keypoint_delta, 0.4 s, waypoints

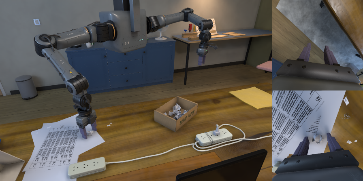R -278 608 721, 0 100 0, 52 0 85, 61. L 506 447 1327, 0 100 0, -65 0 -76, 45. Base. Camera 624, -2 45 89, 100 4 0

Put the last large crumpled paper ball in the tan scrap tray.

R500500500519500531481500469 L500500500 B500500500
